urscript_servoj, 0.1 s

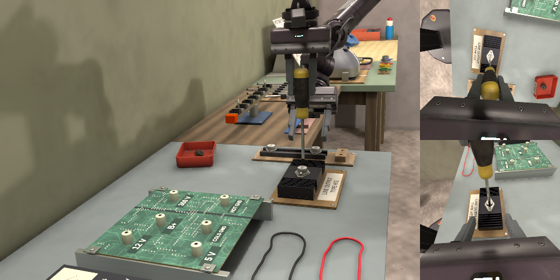R joints 74 69 -111 105 -21 25 -136, 428 -157 89, 11 78 -61, 99 -14 0, 60. L joints 115 -7 -117 87 -61 26 -92, 438 -91 205, 0 0 -100, 99 -11 0, 29. Torso joints 730. Base. Camera 421 832 397, 21 -93 -30, -98 -20 -8
servoj([1.2861, 1.2095, -1.9400, 1.8407, -0.3653, 0.4323, -2.3695]) # right
rq_move(115) # right
servoj([2.0068, -0.1263, -2.0424, 1.5104, -1.0647, 0.4593, -1.6019]) # left
rq_move(188) # left
set_torso([0.730])
set_base([0.000, 0.000, 0.0000])

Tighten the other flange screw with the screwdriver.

servoj([1.9427, -0.1029, -1.9693, 1.4904, -1.1612, 0.4015, -1.1470]) # left
rq_move(254) # left
set_base([0.000, 0.000, -0.0002])
